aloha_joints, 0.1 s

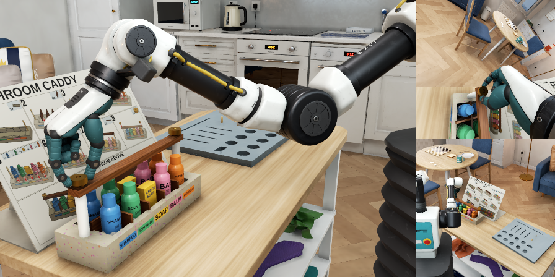R joints 59 -6 67 4 -86 -13, 702 -163 159, -1 0 -100, 95 31 -1, 9, tips 11 31 124, 20 66 125, 7 45 70, -10 41 62, -22 41 56. Torso joints 294. Base. Camera 655 492 429, -23 -92 -32, -97 24 -1
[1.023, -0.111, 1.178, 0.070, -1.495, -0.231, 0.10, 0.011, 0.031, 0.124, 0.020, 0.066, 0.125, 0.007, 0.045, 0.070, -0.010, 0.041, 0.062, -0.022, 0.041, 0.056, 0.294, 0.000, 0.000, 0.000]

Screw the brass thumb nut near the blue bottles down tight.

[1.022, -0.111, 1.179, 0.068, -1.497, -0.231, 0.00, 0.018, 0.036, 0.122, 0.016, 0.060, 0.123, 0.007, 0.045, 0.069, -0.010, 0.041, 0.063, -0.022, 0.041, 0.056, 0.294, 0.000, 0.000, 0.000]
